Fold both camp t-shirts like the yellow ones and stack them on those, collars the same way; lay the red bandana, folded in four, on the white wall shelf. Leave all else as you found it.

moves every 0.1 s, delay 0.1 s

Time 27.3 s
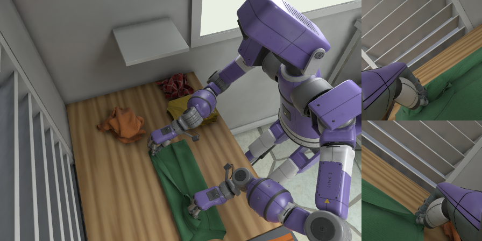C552 R470747406461591485415458467000t516544624i522553627m503550626r487547622e545723488 L510745343461591485585542533000t516461625i522448626m506450625r487453622e595682304

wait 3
R501500500501501498500t506542473 L501500500501500498500t506454472
R502500501502501495500t504531482i497478489m501493494r500505500 L503500501502500495500t504465481i497521490m499506496r500495500
R502500501502500494500t501504496i498501499m500509499r500511500 L504500501503500494500t501492495i499498499m499491499r499486501
R502499501502500494500t499481501i499515499m501518500r499519500 L504500501503500494500t500514499i499484499m499484500r499478500
R502499501502500494500t500477501i500518499m501516499r500515500 L503499501502500494500t500519500i499481500m499480501r500482500
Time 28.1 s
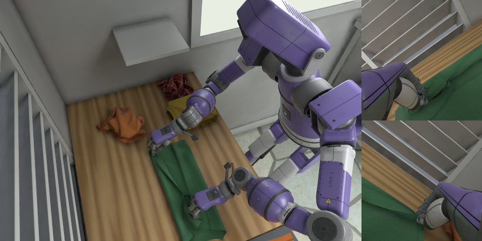C552 R472747407467594487413465467000t515544623i521557627m503556625r487555622e543722488 L512745343467594488587535534000t515459623i522445626m505445624r487443622e595681303

R502500501503500494500t500477501i500516498m501514500r501510500 L503499502502500494500t500521501i499482499m499485501r501489499
R502500501503500494500t500491500i500506499m500507500r501508500 L504500502502500494500t499509500i500493499m499493500
R503500501502499494500t500498500r500505500 L504500502502500494500t500502500i500500499
R503499501502500494500t500501500 L503499502503500494500
R503499501503500494500t500501500 L503499502503501494500
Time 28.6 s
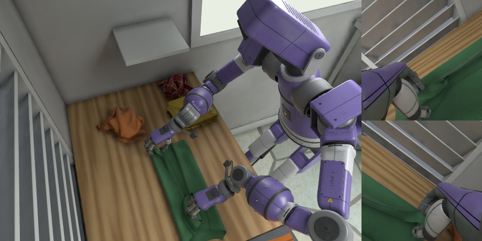C552 R474747407478597491409477465036t515521624i521572625m504572625r488572622e540721487 L514745344478597491590524535036t515479624i521428625m504428625r487428621e594679303

R503500501503500494500 L504500501502500494500
R503500501502500494500 L504500501502500494500
R503499502502500494500 L506500503502500494500
R506500503502500494500 L510500505502500494500e498493498
R510500504503500493500 L515500508503500493500
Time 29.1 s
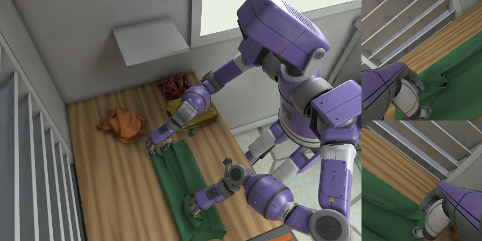C552 R476747408490599496407490464035t515522624i521572625m504572625r487572622e537720485 L518745346490599496593511536035t515478624i521429625m504428625r487428621e593675302

R513499505503500492500 L519499510503500492500
R515497506502500494500e498497504 L521498511503500493500
R517496507502500496500 L521496511
R517491507 L517491510500500498500
R516484506t500504499m500499500r500496500 L511486508500501499500
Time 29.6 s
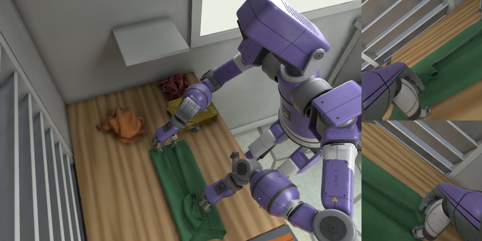C552 R485744412500600500407500464035t515522624i521572625m504572625r487572622e537719487 L529743352500600500593500536035t515478624i521429625m504428625r487428621e596674301

R514481505500497500500t500508499i500497500m500498500 L503481507500503500500
R513479505500494500500t501512497i500494499m500497499 L498478506500506500500
R510479505500492500500t500497501i500500501m500500501r500503500 L495477505500508500500
R508480503500490499500i500502501m500501501 L494477505500509500500e499484498
R506484502500492499500 L494482504500508500500
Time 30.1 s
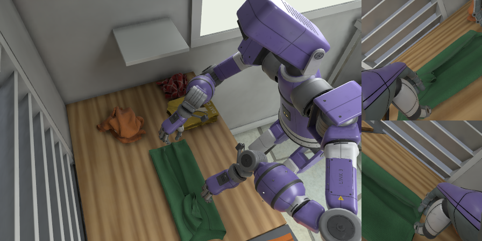C552 R491734414500600500411499455028t515527623i521570625m504570625r487570622e536717491 L529733355500600500596500527035t515478624i521429625m504428625r487428621e596670300

R503488501500494500500i500501500m500501500 L495487503500506500500
L497494502
R500498500 L499498501501501500500
L500500500
hold
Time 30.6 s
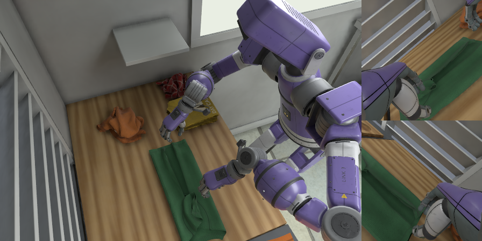C552 R492730415500600500414500448034t515523625i521571626m504572626r487572622e534715492 L527728356500600501598500519035t515478624i521429625m504428625r487428621e596666300

R501501500t500498500i500501500m500501500r500501500 L499500500499501500500i500499500r500499500
R502503499500497500500 L494500503499504500500
R502504499500493500500t500499500r500501500 L488501506500507500500
R503507498500490500500 L481501511500512500500
R505508497500487500500 L476501515500516500500
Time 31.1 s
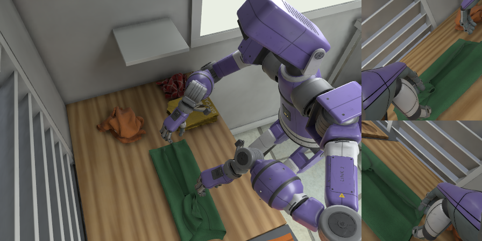C552 R493731414500600500418500443036t515521625i521572626m504573626r487573622e534714493 L524728358500600500599500511035t515478624i521428625m504428625r487427621e594666300

R506508497500486500500 L473501517500517500500
R505508498500486500500 L473501518500517500500
R505508498500485500500 L473502519501517500500e475495510
R506508499500485500500 L473502519501517500500
R506507500500486500500 L474502519500517501500
